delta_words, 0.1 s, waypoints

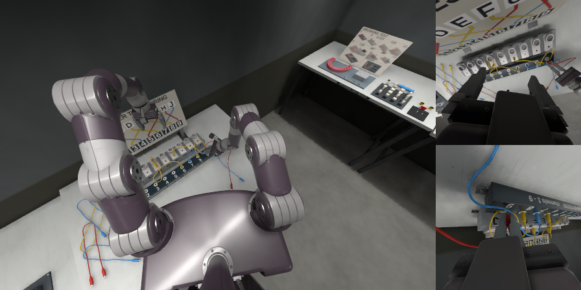R -69 828 472, -68 71 17, -25 -1 -97, 11. L -317 572 465, 0 100 0, 99 0 15, 94. Base. Camera 907, 0 85 53, 100 0 0

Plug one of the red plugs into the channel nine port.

R left 4 away 11 close 11 L right 0 tipaway 0 B500500500
